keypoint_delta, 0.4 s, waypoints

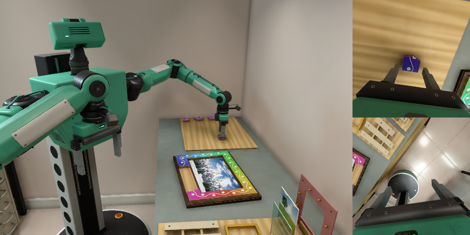R -214 346 605, -1 100 -1, -60 -1 -80, 110. L 257 590 1340, 0 100 0, 0 0 -100, 63. Base. Camera 638, -1 35 94, 100 1 0

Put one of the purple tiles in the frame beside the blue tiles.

R500500500500500500500500500 L500521500 B500500500
